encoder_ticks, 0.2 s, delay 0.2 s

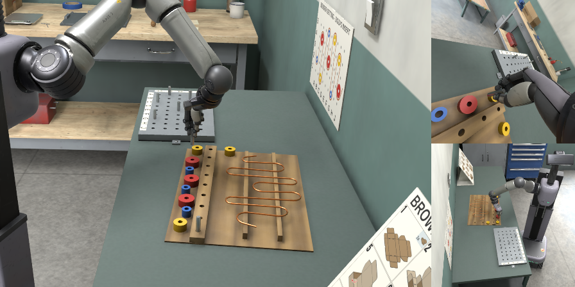R joints 132 17 -64 110 -110 80 21, 302 -406 86, 0 0 -100, 64 77 -1, 2, tips 13 32 104, 21 48 105, 6 46 105, -8 35 50. Torso joints 775. Base. Camera -938 -889 689, 86 29 -43, 34 -94 4
3554,2238,1324,3301,797,2955,2283,2,13,32,104,21,48,105,6,46,105,-8,35,50,775,0,0,2048

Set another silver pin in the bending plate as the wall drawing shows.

3502,2134,1461,3195,862,2929,2438,0,13,38,103,20,45,104,6,44,104,-8,35,50,775,0,0,2048
